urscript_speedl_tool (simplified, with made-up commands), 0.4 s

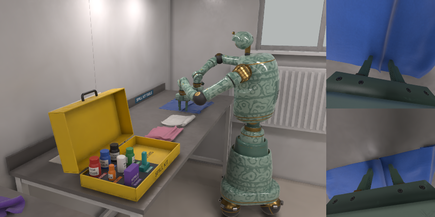R 284 653 2350, 0 100 0, 88 0 -47, 45. L 150 653 2092, 0 100 0, 89 0 -46, 44. Base. Camera 667, 0 30 96, 100 1 0

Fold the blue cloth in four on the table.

right: speedl(in_tool([-0.001, -0.006, 0.000, 0.00, 0.00, 0.00]), a=5)
right: rq_move(170)
left: speedl(in_tool([0.000, -0.004, 0.000, 0.02, 0.00, 0.00]), a=5)
left: rq_move(171)
set_base([0.000, 0.000, 0.000])
